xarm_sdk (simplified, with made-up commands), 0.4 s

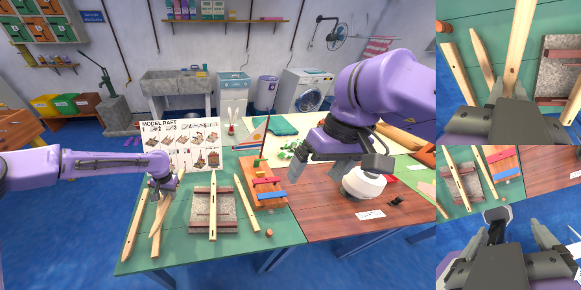R 348 -241 378, 0 0 -100, 0 -100 0, 94. L 490 188 88, 0 0 -100, -22 -98 0, 25. Base. Head -2 39. Camera 135 -3 655, 77 -3 -63, -4 -100 0
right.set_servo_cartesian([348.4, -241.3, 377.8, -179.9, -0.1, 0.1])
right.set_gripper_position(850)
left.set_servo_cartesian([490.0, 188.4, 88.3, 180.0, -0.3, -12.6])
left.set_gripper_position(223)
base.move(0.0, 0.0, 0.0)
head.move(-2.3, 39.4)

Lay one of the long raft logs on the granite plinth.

right.set_servo_cartesian([348.6, -241.8, 377.6, -179.9, -0.1, 0.0])
left.set_servo_cartesian([482.4, 113.5, 131.1, 180.1, -0.2, -55.1])
left.set_gripper_position(7)
